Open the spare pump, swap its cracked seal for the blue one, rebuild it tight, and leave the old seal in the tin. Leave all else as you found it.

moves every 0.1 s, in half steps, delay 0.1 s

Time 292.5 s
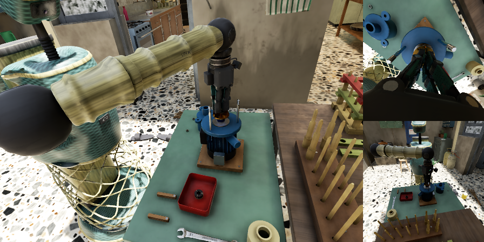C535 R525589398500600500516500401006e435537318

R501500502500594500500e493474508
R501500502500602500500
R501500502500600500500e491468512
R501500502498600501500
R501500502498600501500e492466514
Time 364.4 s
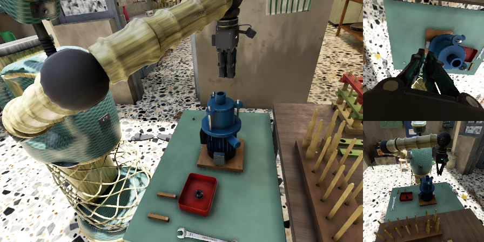C535 R536569413500600501467501406008e447533335

R516506397499432498500e481532449
R513516424497450499500e487528464
R508528452497468499500
R504540479500484500500
R501532493500494500500
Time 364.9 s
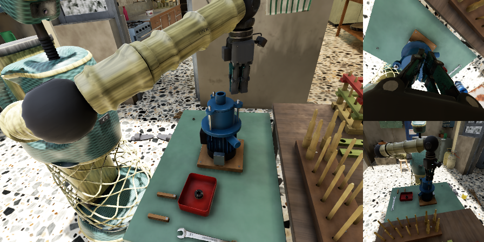C535 R539574394500600500507500400008e443540325

hold
hold
hold
hold
R501502502
R501504502
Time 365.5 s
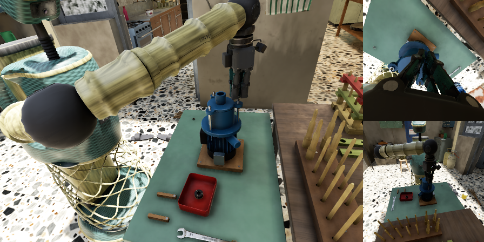C535 R539576394500600500508500400008e443541325

R500506500
R500508500
R500508500
R500510500
R500510500
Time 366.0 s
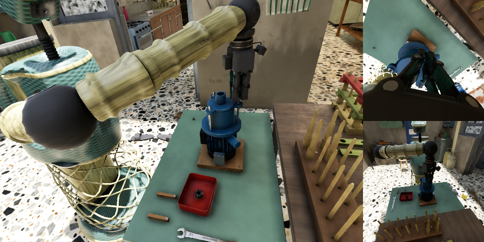C535 R539579394500600500508500400008e443542324

R498510501e503510498
R498510501e503510498
R500510500e504508500
R501508502
R501510502
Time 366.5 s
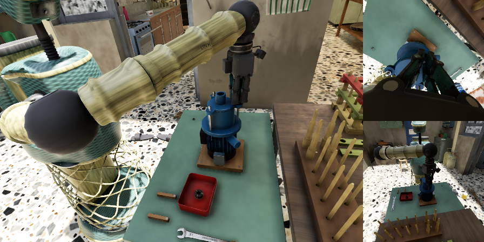C535 R539581394500600500508500400008e444544324

R501514502
R500500500
hold
hold
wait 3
R501502502500524500500
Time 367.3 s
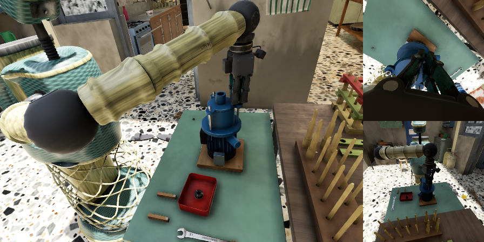C535 R539581394500600500508500400008e443543324

R501502502500552500500e499490503
R501504502500578500500
R500504500500596500500e492480502
R500504500498604501500e494482506
R500504500498604501500
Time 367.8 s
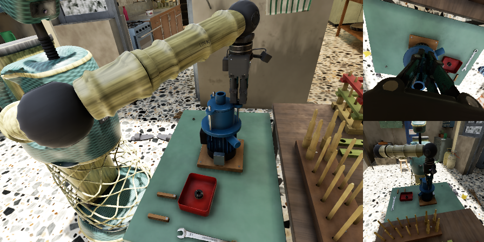C535 R539581394500600500446500416008e442539325

R501504502500604500500e492474507
R501504502498606501500e494478506
R501504502498606501500
R501504502500606500500e491472509
R500504500500606500500e491474509
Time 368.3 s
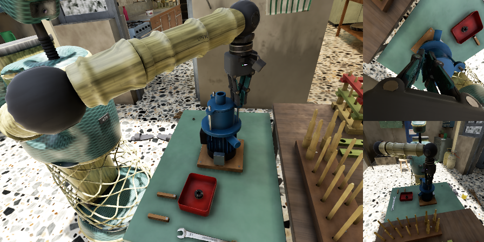C535 R539581394500600500400500499008e440531327

R500504500500606500500e492472511
R501504502498606501500e491470512
R501504502498606501500
R501504502500606500500e491468517
R501504502500604500500
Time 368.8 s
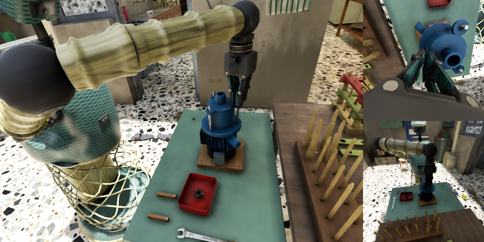C535 R539581394500600500445500583008e437522331

R501504502498606501500e490466519
R501504502498608501500
R501504502500610500500e490464524
R501504502500610500500e490466524
R501504502498612501500
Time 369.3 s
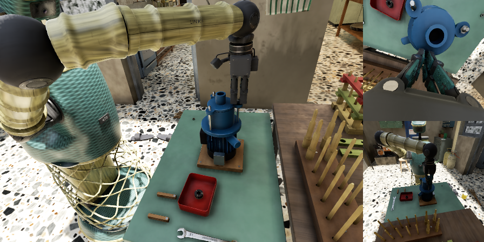C535 R539581394500600500542500591008e434513337

R501504502498612501500e489460534
R499504503500610500500
R501504502500612500500e489460538
R501504502498610501500e491462542
R501504502498610501500
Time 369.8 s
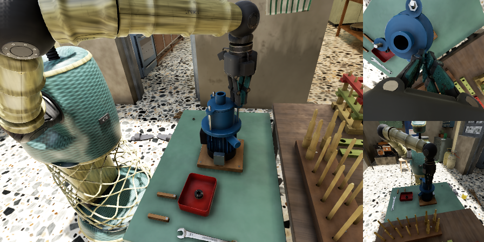C535 R539581394500600500600500509008e431501347

R501504502498594501500e491466542
R501504502498552501500
hold
hold
R501500502500500500500
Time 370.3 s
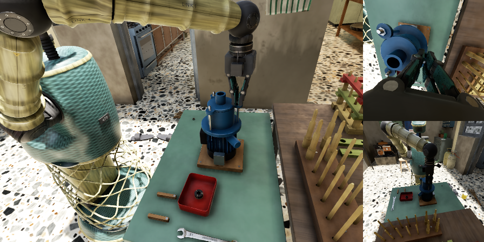C535 R539581394500600500590500456008e430497352

hold
hold
hold
R500500500500500500500
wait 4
R501502502500492500510
R501502502500482500500
R501502502500466500500
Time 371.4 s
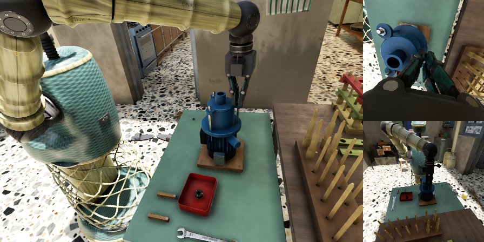C535 R539581394500600500592500460017e430497352

R498500501500446500500e504520475
R498500501500420500500
R499500498500402500500e511538457
R502500499500396500500
R500500500500392500500e513544461
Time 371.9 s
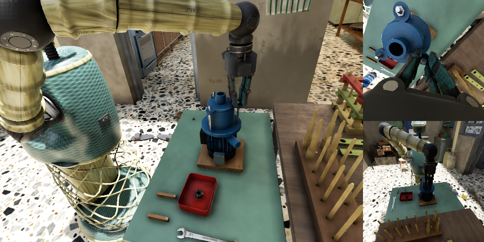C535 R539581394500600500596500526018e432505343

R501500502502390499500
R500502500501392502500e511542466
R500500500501392502500
R499500503500392500500e512540473
R499500503500392500500
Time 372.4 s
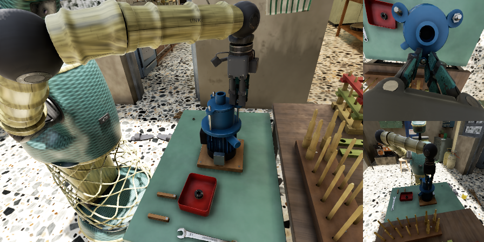C535 R540581394500600500527500596018e435516334

R500500500500394500500e511538478
R500500500502392499500
R500500500500392500500e510536481
R500500500500392500500
R501500502500392500500e511534487
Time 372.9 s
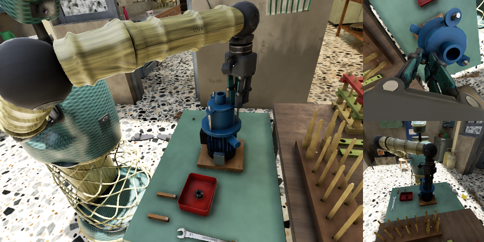C535 R539581394500600500433500574018e438526329

R498500501500394500500e511536487
R500500500500394500500
R500500500500396500500e508528489
R498500501500398500500
R500500500500398500500e509530492
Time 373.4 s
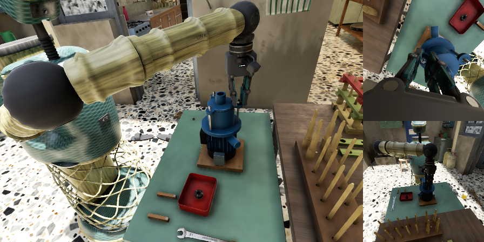C535 R539581394500600500401500484018e440534326

R500500500500396500500
R501500502501398502500e509526495
R499498503500398500500e510528494
R500500500500396500500
R500500500500396500500e507524496
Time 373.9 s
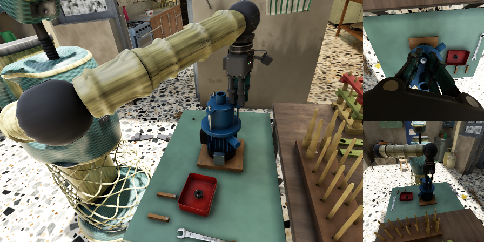C535 R539581394500600500457500410018e443541324

R500500500500418500482
R501502502500452500500
R498498501500492500500
R500498500500532500500e500498500
R500498500500564500500
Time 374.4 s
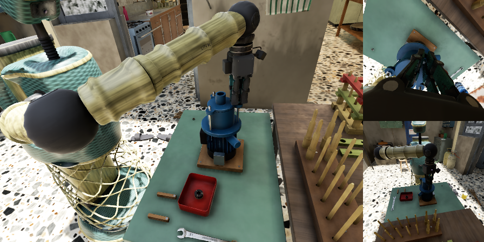C535 R539581394500600500501500400008e443543324

R500498500500588500500e495482503
R500498500498602501500
R500498500498606501500e492474507
R500498500500606500500e494478506
R500500500500606500500
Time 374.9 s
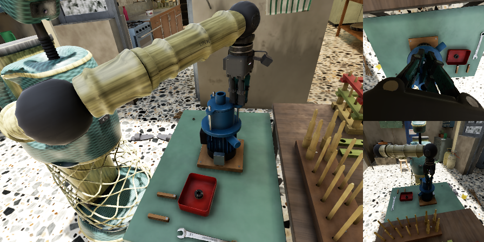C535 R539581394500600500424500435008e441537325

R500500500498606501500e491470509
R501500502498604501500e494474510
R501500502498606501500e492472511
R501500502498608501500e491470512
R500500500498608501500
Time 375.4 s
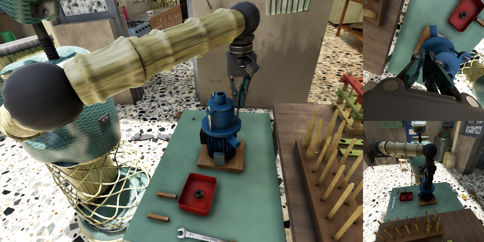C535 R539581394500600500404500528008e439530327

R500500500498606501500e492466514
R500500500498606501500e492470514
R501500502498606501500
R501500502498604501500e490466519
R501500502498604501500
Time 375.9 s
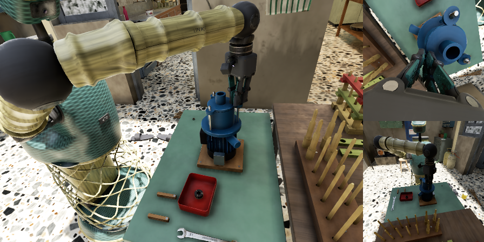C535 R539581394500600500472500596008e436520332

R500500500498606501500e491466521
R501500502498608501500
R500500500498608501500e490462526
R501500502498610501500e491464528
R501500502498610501500
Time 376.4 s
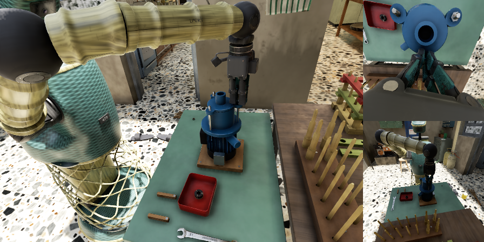C535 R539581394500600500566500575008e434510338

R501500502497610499500e488458536
R501500502497610499500
R500500500500612500500e488458544
R500500500500610500500e488462544
R500500500498576501500
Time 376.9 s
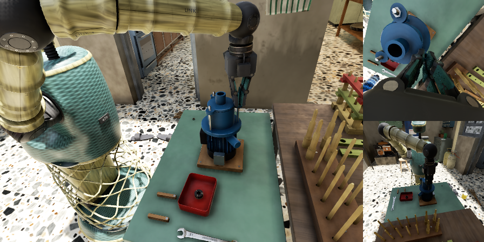C535 R539581394500600501598500480008e431499349

R500500500498534501500
hold
hold
R500500500500492500510
R500500500500484500500
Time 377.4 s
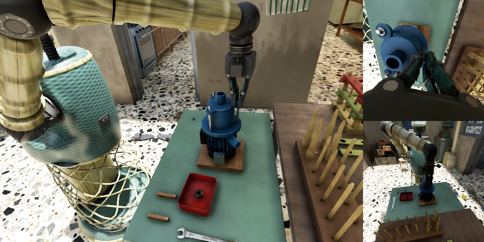C535 R539581394500600500590500457008e430498351

R501500502500466500500e505514484
R499500503500446500500
R498500501500422500500e508530466
R500500500500402500500e511540457
R502500499500392500500e513544458
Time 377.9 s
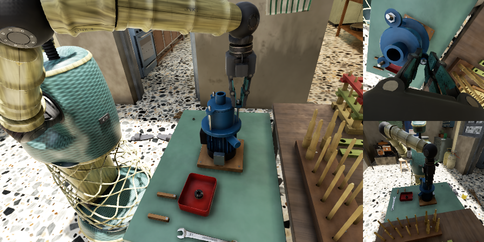C535 R539581395500600500600500506018e432504344

R500500500500392500500
R498500501500392500500e511540466
R499498503500390500500
R502500499500392500500e513542470
R500500500500392500500
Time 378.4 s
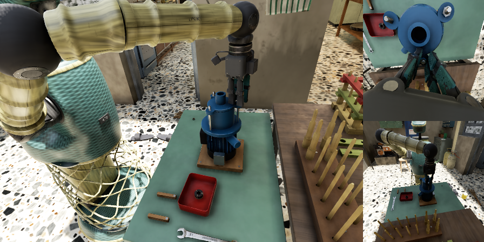C535 R539581394500600500546500589018e435515335

R498502501501392502500e511540475
R498500501501392502500
R502500499500392500500e510538481
R501500502500392500500
R499500503500392500500e512536484
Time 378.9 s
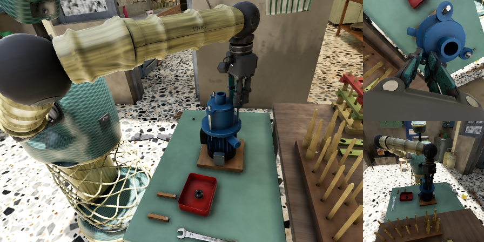C535 R539581394500600500449500586018e438525330

R501500502500392500500
R499500498500394500500e508534486
R500500500501398502500
R500500500501398502500e511532491
R501500502500398500500
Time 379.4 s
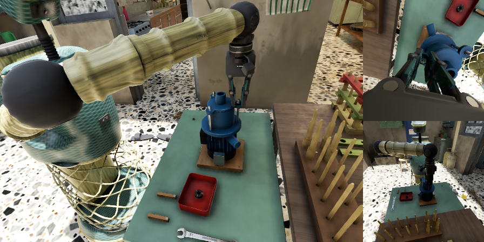C535 R539581394500600500400500504018e441533327

R498500501502396499500e508528489
R498498501502396499500
R500500500500396500500e508528493
R501500502500396500500
R501502502500398500500e510526497
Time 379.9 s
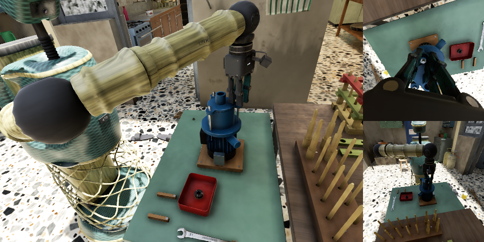C535 R539581394500600500441500419018e442540324

R500498500500398500500
R498500501500418500482e504520495
R498500501500452500500
R500500500500492500500
R500500500500532500500
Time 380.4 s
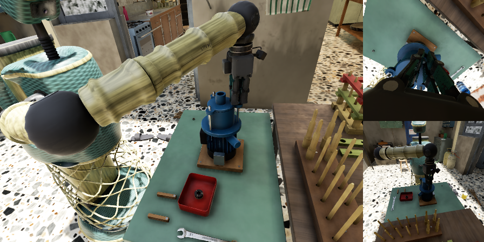C535 R539581394500600500506500400008e444544324

R500500500500564500500e497488502
R500500500500588500500e497486504
R500500500500602500500
R501500502498604501500e491476505
R501500502498604501500
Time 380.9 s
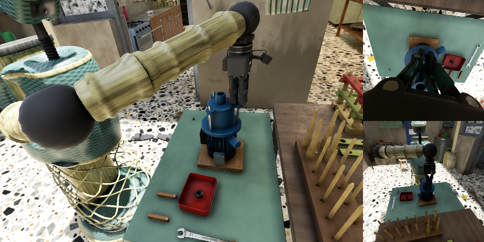C535 R539581394500600500438500421008e442539325

R500500500500606500500e491474505
R500500500500606500500e494478506
R500500500498604501500
R500500500498606501500e492470511
R500500500498606501500e491474509
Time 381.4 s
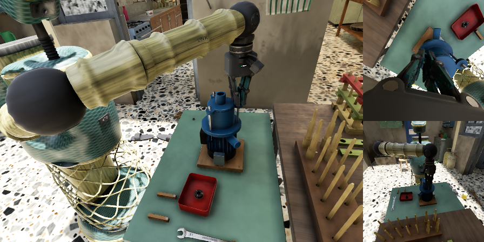C535 R539581394500600500400500508008e440531327

R500500500498606501500
R500500500498606501500e492468514
R501500502498606501500
R500500500498606501500e491468517
R500500500498606501500
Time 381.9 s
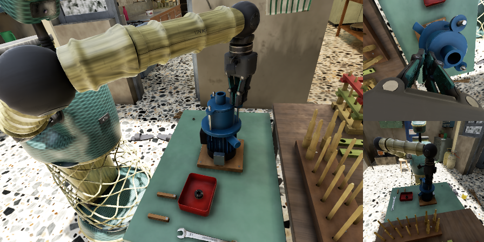C535 R539581394500600500453500588008e437523330

R500502500498604501500e490466519
R501502502498606501500e490466519
R501502502498606501500e489464522
R501502502498608501500e490462526
R500502500498610501500e489462529
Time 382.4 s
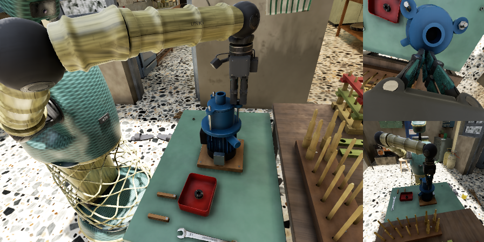C535 R539581394500600500549500587008e434513336

R500502500498612501500e488460532
R500502500498610501500
R501502502498612501500e488458541
R501502502498612501500e490462540
R500502500498610501500
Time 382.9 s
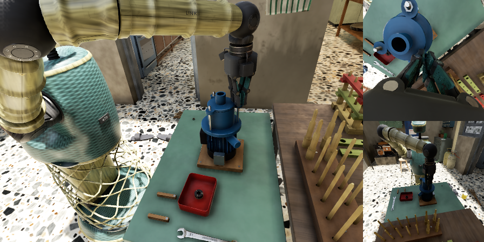C535 R539581394500600501600500501008e431502346

R500502500498578501500e492470534
R500502500498534501500
hold
hold
R500500500500500500500
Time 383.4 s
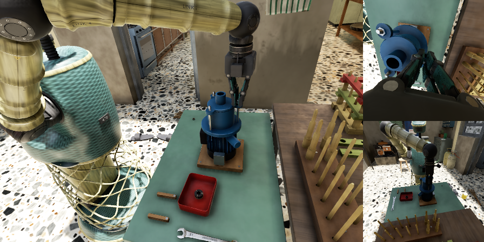C535 R539581394500600500590500456008e430498350

hold
hold
hold
R500500500500500500500
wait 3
R500500500500492500510
R500502500500482500500
R500502500499466498500
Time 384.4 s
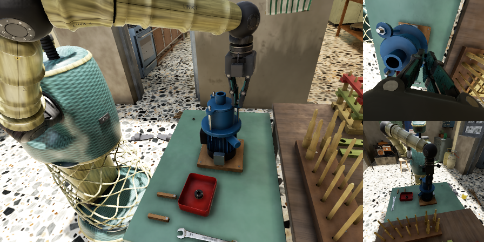C535 R539582394500600500592500462018e431499350

R499500503500446500500e505520476
R498498501500422500500
R501500497500402500500e510538460
R500500500500394500500
R501500502500392500500e512544464
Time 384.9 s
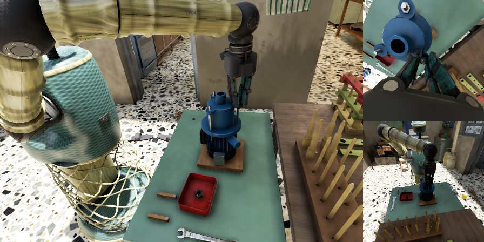C535 R539581394500600500593500536018e433506342

R499500503500392500500
R500500500500392500500e512542468
R500500500500392500500
R500502500501390502500e513542474
R501500502501392502500
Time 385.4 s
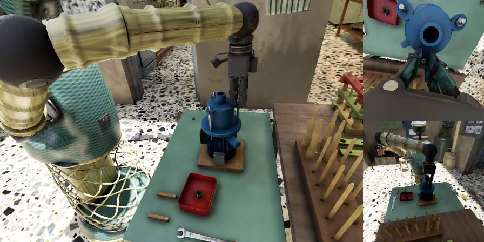C535 R539581394500600500517500599018e436518333

R500500500500394500500e511538478
R498500501500392500500
R500500500500392500500e511536482
R501500502500390500500
R500500500500392500500e510534485
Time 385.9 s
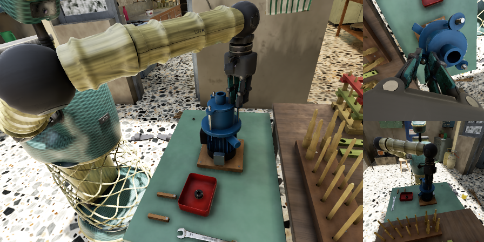C535 R539581394500600500425500566018e439527329

R498498501500394500500
R500500500500396500500e509532488
R501500502500398500500
R500502500501398502500e509532492
R498500501501396502500
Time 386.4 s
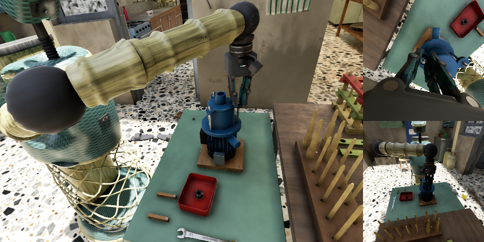C535 R539581394500600500403500475018e441535326

R500500500500396500500e510528494
R501498502500398500500
R499500503500396500500e508526493
R498500501502398499500
R500500500500396500500e506526494
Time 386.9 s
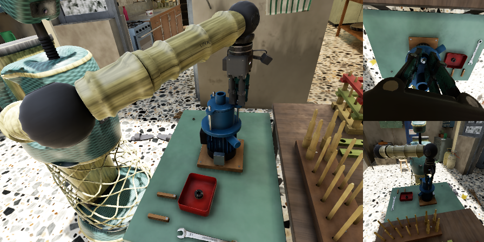C535 R539581394500600500467500406018e443542324

R500500500500418500482
R501500502500452500500
R500498500500492500500
R500498500500530500500e501498502
R499498503500562500500e491466508
